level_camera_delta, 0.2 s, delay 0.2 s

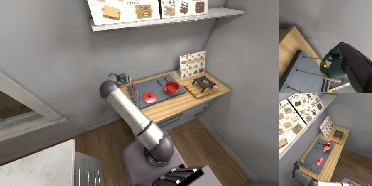R -139 679 751, 62 76 18, -25 -2 97, 4, tips 15 33 124, 16 61 126, 7 45 63, -10 43 56, -22 42 51. Base. Camera 832, 0 76 65, 100 0 0

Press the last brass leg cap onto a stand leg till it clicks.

R500425500500500500496t501509497i501490497m500500500r500500500l500500500 B500500500
